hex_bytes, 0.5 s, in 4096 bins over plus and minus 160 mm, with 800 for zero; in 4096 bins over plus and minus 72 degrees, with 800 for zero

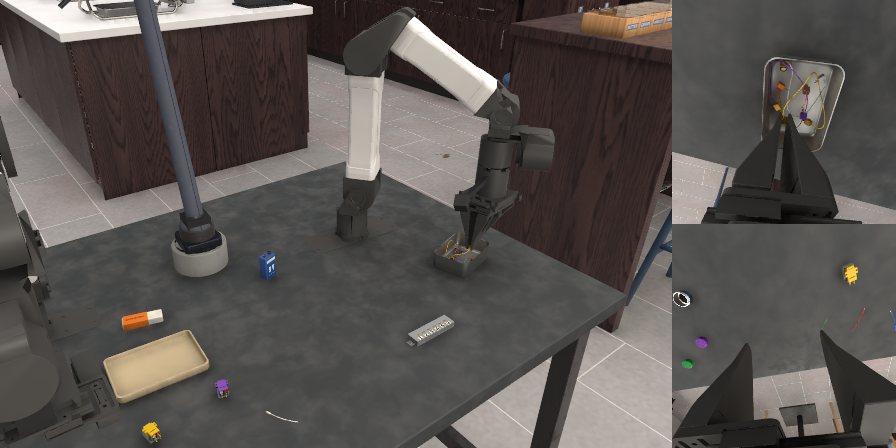R -299 454 397, -1 100 1, 82 0 58, 75. L 249 532 888, -2 100 -5, -73 2 69, 7. Camera 575, 0 48 88, 100 0 0

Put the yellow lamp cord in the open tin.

80080180080080080000079A8158E5800800800FFF
